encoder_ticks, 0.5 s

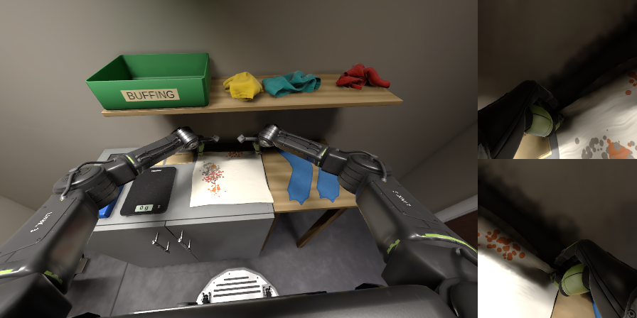R joints 66 25 -79 69 40 -57 53, 644 -138 816, 1 0 -100, 100 0 1, 0, tips 17 44 122, 21 60 125, 4 58 124, -12 54 122, -28 56 109. L joints 68 23 -81 64 41 -55 54, 658 131 816, 2 0 -100, -100 -1 -2, 0, tips 15 -44 122, 18 -58 125, 4 -55 124, -12 -52 122, -28 -54 109. Torso joints 414. Base. Camera 101 -7 1381, 67 -5 -74, -8 -100 0
2800,2334,1149,2831,2506,1401,2656,0,17,44,122,21,60,125,4,58,124,-12,54,122,-28,56,109,2820,2304,1122,2778,2513,1424,2661,0,15,-44,122,18,-58,125,4,-55,124,-12,-52,122,-28,-54,109,414,0,0,2048

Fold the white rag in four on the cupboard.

2778,2387,1151,2950,2404,1396,2742,1,20,69,109,20,42,118,5,49,121,-12,53,122,-28,56,109,2803,2357,1119,2899,2406,1410,2756,0,20,-69,108,19,-39,117,4,-48,121,-12,-53,122,-28,-55,109,414,0,0,2048
